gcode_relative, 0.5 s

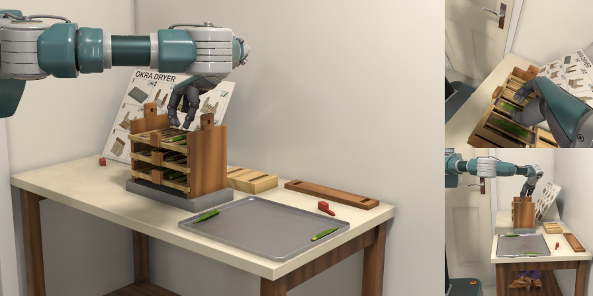R 522 -112 980, -30 0 -96, 1 100 0, 22, tips 15 28 125, 23 65 126, 7 65 125, -9 40 64, -21 38 57. Base. Camera -656 -1294 1342, 73 64 -25, 66 -75 0

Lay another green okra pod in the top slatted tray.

G91 G1 X-48.9 Y-102.7 Z33.5 A-0.4 B-8.3 C0.9 S21.2
M100 (little) -0.4 1.0 2.2
